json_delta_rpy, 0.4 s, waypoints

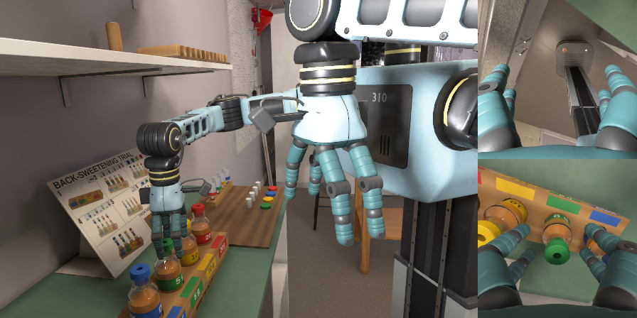R 516 -97 163, 0 0 -100, 20 98 0, 65, tips 19 -41 131, 19 41 131, -19 39 131, -19 -38 131. L 331 202 330, 0 0 -100, 0 -100 0, 112, tips 19 66 131, 19 -66 131, -19 -66 131, -19 66 131. Base. Camera 517 514 485, -24 -94 -25, -96 26 -6

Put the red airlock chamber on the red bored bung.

{"right": {"position": {"x": -0.6, "y": -0.6, "z": 6.9}, "thumb": {"thumb_x": 0.0, "thumb_y": -0.2, "thumb_z": 0.0}, "index": {"index_x": 0.0, "index_y": 0.4, "index_z": 0.0}, "middle": {"middle_x": 0.0, "middle_y": 1.3, "middle_z": -0.1}, "ring": {"ring_x": 0.0, "ring_y": -2.7, "ring_z": 0.6}}, "left": {"position": {"x": -0.2, "y": 0.0, "z": 0.0}, "rotation": {"roll": 0.0, "pitch": -0.1, "yaw": 0.0}}}
